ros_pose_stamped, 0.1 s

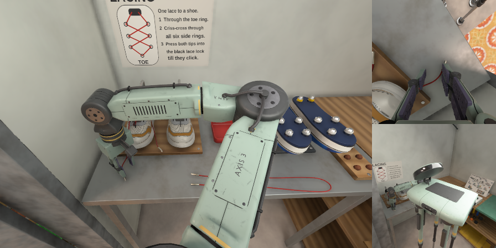R 614 75 35, 0 0 -100, -58 81 0, 36. Base. Head -17 41. Camera 236 -25 516, 72 -22 -66, -29 -96 0
pose: {position: {x: 0.6143, y: 0.0749, z: 0.0353}, orientation: {x: 0.307, y: -0.952, z: -0.001, w: 0.001}}
gripper: {position: 0.0360}
base: {forward: 0.0000, left: 0.0000, turn_left: 0.000}
head: {pan: -0.299, tilt: 0.722}

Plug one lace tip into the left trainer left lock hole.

pose: {position: {x: 0.6210, y: 0.0729, z: 0.0353}, orientation: {x: 0.119, y: -0.993, z: -0.001, w: 0.001}}
base: {forward: -0.0001, left: 0.0000, turn_left: 0.000}
